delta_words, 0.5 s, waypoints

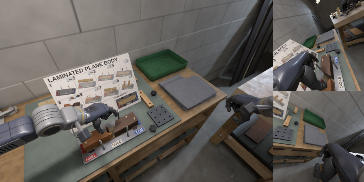R 378 441 289, 0 100 0, 0 0 100, 12, tips 17 28 107, 18 66 108, 6 43 74, -9 40 66, -21 39 59. L -117 489 285, 23 97 7, -58 20 -79, 49, tips 15 -3 125, 15 -90 126, 6 -44 74, -10 -40 66, -21 -39 59. Base. Head 0 46. Camera 644, 0 72 69, 100 0 0

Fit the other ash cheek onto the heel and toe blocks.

R right 0 open 1t500500500i500499500m500501499r500500500l500500500 L left 193 down 9 tipnear 3 ccw 12 tipright 4 open 1t500500500i500500500m500500500r500500500l500500500 B500500500
